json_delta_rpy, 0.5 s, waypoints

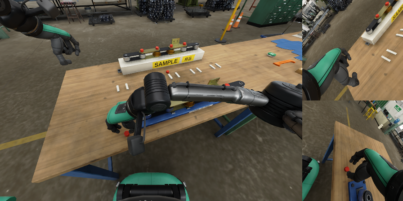R 310 96 48, 0 0 -100, 17 99 0, 31, tips 15 24 124, 23 70 126, 6 70 126, -10 40 66, -22 39 60. L 545 309 182, 0 0 -100, -100 1 0, 30, tips 16 -16 107, 16 -77 107, 6 -44 74, -10 -40 66, -22 -39 60. Base. Head 0 40. Camera 162 0 391, 64 0 -77, 0 -100 0

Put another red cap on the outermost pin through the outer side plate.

{"right": {"position": {"x": 1.8, "y": -2.0, "z": -33.6}, "thumb": {"thumb_x": 0.3, "thumb_y": 0.7, "thumb_z": 0.1}, "index": {"index_x": 0.0, "index_y": 0.1, "index_z": 0.0}, "middle": {"middle_x": 0.0, "middle_y": -0.1, "middle_z": 0.0}, "ring": {"ring_x": 0.0, "ring_y": -0.1, "ring_z": 0.0}, "little": {"little_x": 0.3, "little_y": 0.0, "little_z": 0.0}}, "left": {"position": {"x": -0.1, "y": 0.0, "z": 0.1}, "thumb": {"thumb_x": 0.5, "thumb_y": 0.9, "thumb_z": 0.2}, "index": {"index_x": 0.1, "index_y": -0.7, "index_z": 0.1}, "middle": {"middle_x": 0.0, "middle_y": 0.0, "middle_z": 0.1}, "ring": {"ring_x": -0.1, "ring_y": 0.0, "ring_z": -0.1}, "little": {"little_x": 0.3, "little_y": 0.0, "little_z": 0.0}}, "base": {"forward": 0.1, "left": -0.1, "turn_left": 0.0}}
